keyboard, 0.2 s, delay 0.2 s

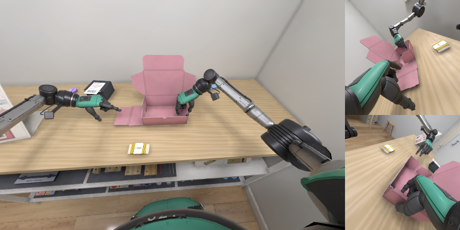R 62 445 420, -5 100 -1, -99 -5 -16, 20, tips 15 22 124, 15 71 125, 6 43 74, -10 41 66, -21 39 60. L -310 429 385, 36 93 9, -90 38 -22, 72, tips 15 12 123, 15 -105 123, 6 -44 75, -10 -40 66, -21 -39 60. Base. Head -8 43. Camera 487, 1 74 67, 100 -1 0

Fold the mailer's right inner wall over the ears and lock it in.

R> x15
